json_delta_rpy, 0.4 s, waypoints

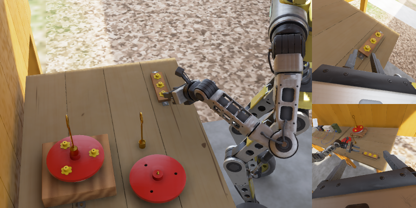R 341 -82 356, 42 78 -47, 87 -49 -4, 110. L 415 242 79, 64 -48 -60, -60 -80 0, 39. Base. Camera 214 1278 1022, 18 -70 -69, -97 -25 0

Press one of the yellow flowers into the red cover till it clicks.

{"right": {"position": {"x": 0.0, "y": 0.0, "z": 0.1}, "rotation": {"roll": 0.0, "pitch": 0.0, "yaw": 0.1}}, "left": {"position": {"x": 82.5, "y": -137.5, "z": -5.0}, "rotation": {"roll": 0.3, "pitch": 0.4, "yaw": -3.2}, "grip": 0.31}, "base": {"forward": -0.1, "left": 0.0, "turn_left": 0.0}}
